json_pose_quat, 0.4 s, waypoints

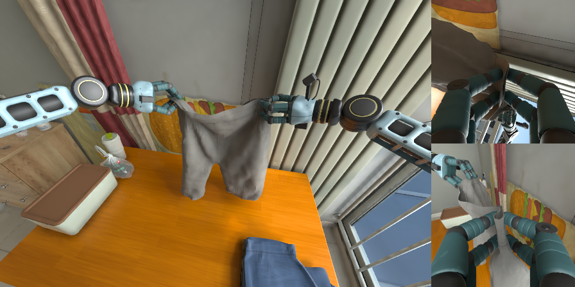R 596 -70 520, 43 88 -21, 90 -44 -1, 0, tips 19 -10 129, 19 4 127, -19 7 128, -19 -8 128. L 604 207 526, 70 -63 -34, 36 -10 93, 0, tips 18 9 129, 19 -7 128, -19 -9 129, -19 7 129. Base. Head 8 40. Camera 139 12 749, 76 11 -64, 14 -99 0
{"right": {"position": [0.596, -0.070, 0.520], "rotation": [0.336, -0.660, -0.409, -0.533], "gripper": 0.000, "thumb": [0.019, -0.010, 0.129], "index": [0.019, 0.004, 0.127], "middle": [-0.019, 0.007, 0.128], "ring": [-0.019, -0.008, 0.128]}, "left": {"position": [0.604, 0.207, 0.526], "rotation": [0.544, 0.716, 0.393, 0.190], "gripper": 0.000, "thumb": [0.018, 0.009, 0.129], "index": [0.019, -0.007, 0.128], "middle": [-0.019, -0.009, 0.129], "ring": [-0.019, 0.007, 0.129]}, "base": [0.000, 0.000, 0.000], "head": [0.138, 0.698]}

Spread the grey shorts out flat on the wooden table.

{"right": {"position": [0.597, -0.078, 0.520], "thumb": [0.019, 0.008, 0.119], "index": [0.019, -0.018, 0.113], "middle": [-0.019, -0.018, 0.112], "ring": [-0.019, 0.019, 0.111]}, "left": {"rotation": [0.581, 0.658, 0.467, 0.106], "thumb": [0.019, -0.008, 0.120], "index": [0.019, 0.018, 0.113], "middle": [-0.019, 0.018, 0.112], "ring": [-0.019, -0.019, 0.112]}}
